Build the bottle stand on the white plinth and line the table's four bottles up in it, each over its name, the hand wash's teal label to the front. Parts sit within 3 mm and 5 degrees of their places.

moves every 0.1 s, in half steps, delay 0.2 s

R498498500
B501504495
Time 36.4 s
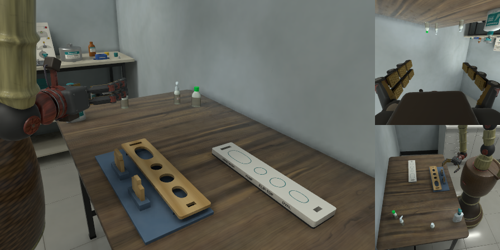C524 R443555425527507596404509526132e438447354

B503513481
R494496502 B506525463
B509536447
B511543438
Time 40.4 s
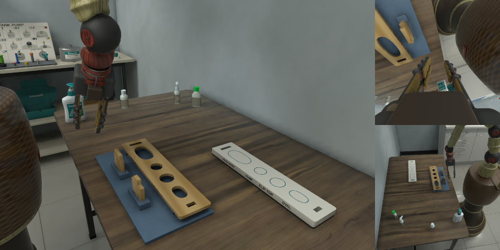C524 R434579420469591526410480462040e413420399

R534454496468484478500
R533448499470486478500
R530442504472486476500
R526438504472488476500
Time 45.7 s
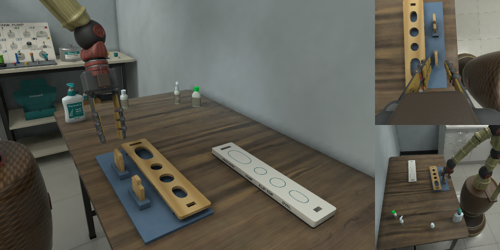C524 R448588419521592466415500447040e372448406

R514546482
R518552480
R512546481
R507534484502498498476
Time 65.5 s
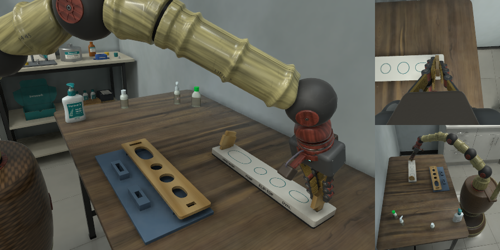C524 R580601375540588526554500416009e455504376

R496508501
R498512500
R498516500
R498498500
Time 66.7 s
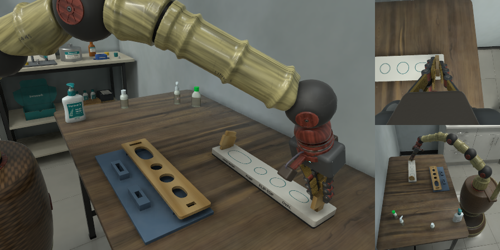C524 R580602375540588526554500416009e455505376

R496504501
R496504501
R498502500
R498502500
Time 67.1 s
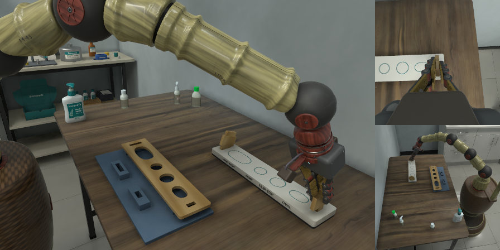C524 R580603375540588526554500416009e455505376

R496502501
R496504501
R496502501
R498502500
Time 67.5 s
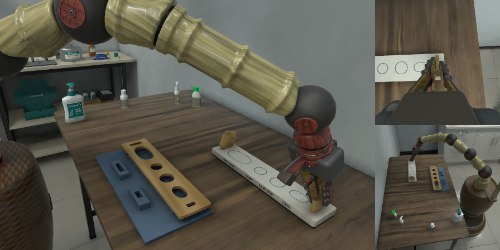C524 R580605375540588526554500416009e456506376

R498500500
R498502500
R498504500
hold
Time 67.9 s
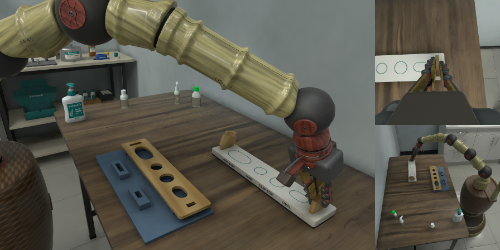C524 R580605375540588526554500416009e456506376

R498506500
hold
hold
R498496500500500500500
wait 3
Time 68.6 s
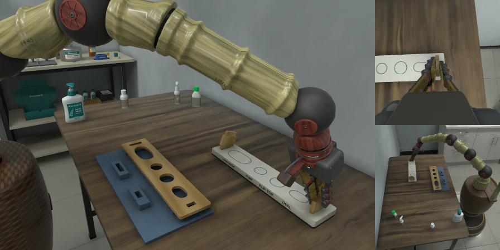C524 R580605375539588526554501416009e456507376

R496494501
hold
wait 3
R496496501500500500515
hold
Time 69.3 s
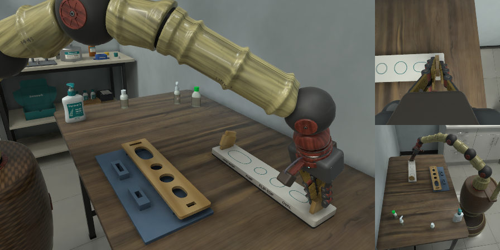C524 R580605375540588525553500415009e456506376

hold
hold
hold
hold
hold
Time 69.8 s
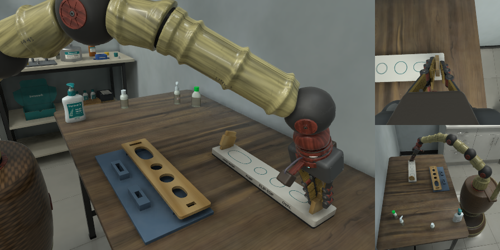C524 R580605375539588525553500415022e456506376

hold
R493486497
R484472491500500498500
R473452488500500498510
R464436488498500500500
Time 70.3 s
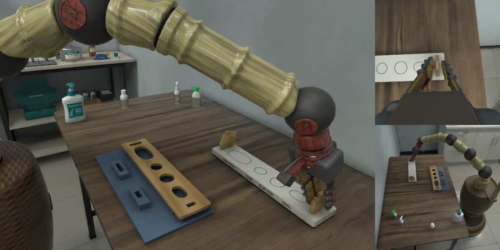C524 R580604374540588525553500415024e455504376

R458432505497500505500
R449444538495500507500
R444460570494500510500
R443470591494500510500
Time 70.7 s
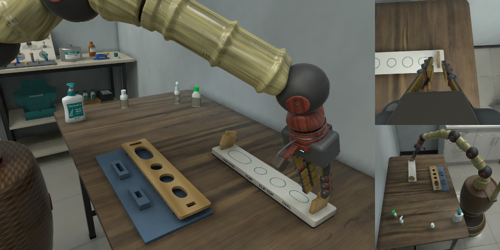C524 R572592374539589524553500415026e447491378

R442478599494500512500
R443484603492500512500
R445488603492500512500
R446490605494498512500
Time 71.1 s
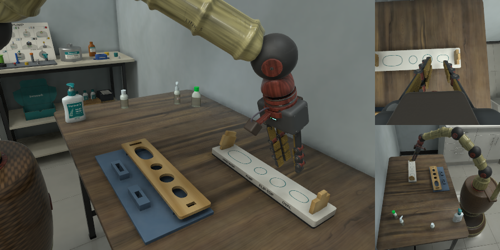C524 R561587393533592520553499415034e440481390

R448490604494498512500
R448490604494500512500
R448490604494500512500
R448492604494500512500
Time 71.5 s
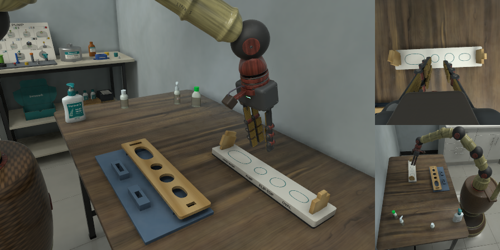C524 R550585415526596515554499416034e435475401

R447496602494500512500
R449506602494500512500
R458516587496500509500
R473526561495500507500
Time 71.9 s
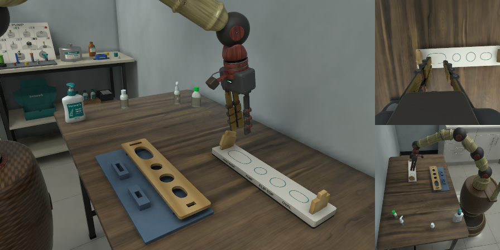C524 R538585439517598510553499415034e432474412

R485524532
R493510514
hold
R498494498
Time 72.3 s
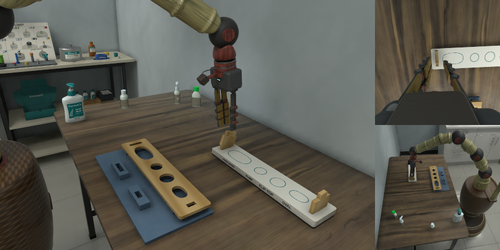C524 R534590448514599507553499415034e433476417

hold
R502508500502498502500
R504524501504498501500
R506538501504498499500
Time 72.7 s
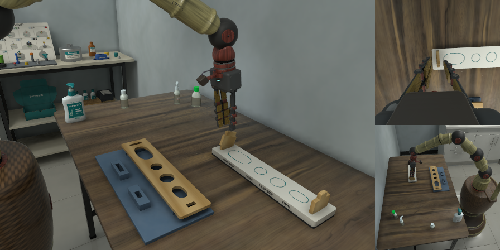C524 R534590448514599508553499415034e434476417

R507542503
R505538503502500498482
R503528503
R500516502500500500500
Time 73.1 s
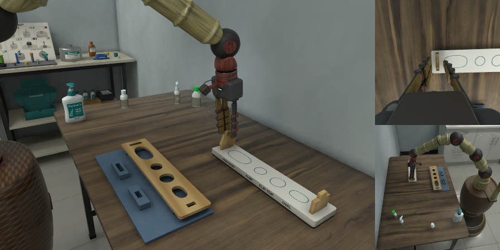C524 R536599448513599510554501416034e437481418

hold
hold
hold
R496496499500500500475
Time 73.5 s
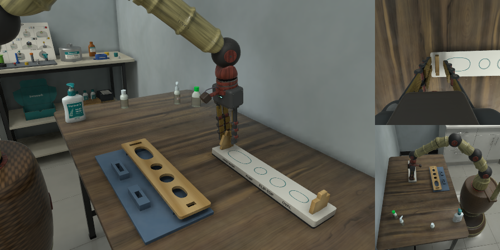C524 R537602449513599510554501416029e438482418

hold
hold
R498498500
hold
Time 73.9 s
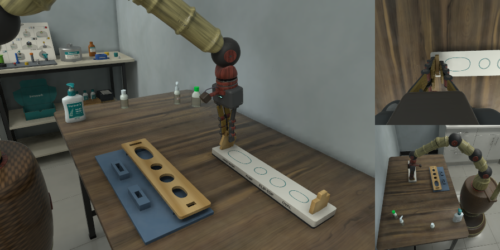C524 R536602449513599510554501416010e438482418

hold
hold
hold
R496494499503500495500
